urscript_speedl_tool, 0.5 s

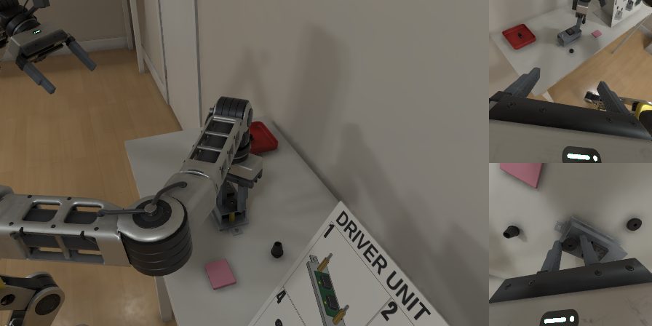R -12 587 660, 0 100 0, -88 0 47, 35. L -373 401 857, 70 63 -33, -46 5 -88, 110. Camera 1450, 1 59 81, 100 -2 0

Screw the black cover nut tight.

speedl(in_tool([0.000, -0.001, 0.002, 0.00, 0.00, 1.42]), a=5) # right
rq_move(255) # right
speedl(in_tool([0.000, 0.000, 0.000, 0.00, 0.00, 0.00]), a=5) # left
rq_move(0) # left
